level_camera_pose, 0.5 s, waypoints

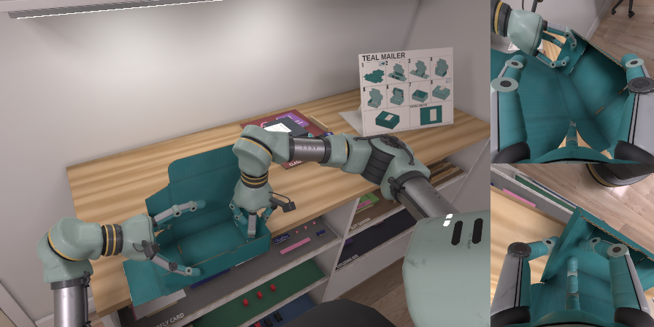R 31 603 522, 0 100 1, -89 0 -46, 30, tips 0 -28 145, 17 10 143, -17 10 143. L -112 559 457, 82 38 43, 24 46 -85, 142, tips 0 85 145, 70 -40 147, -72 -44 145. Base. Camera 650, 2 62 79, 100 -3 0
R508651380500600501411500454030t500500500i500500500m500500500 L472640364582538543524546415142t500500500i500500500m500500500 B500500500

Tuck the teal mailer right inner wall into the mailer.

R510654381500600500411500454000t500529489i475485486m525485487 L472640364582538544524546415137t500497501m501504501
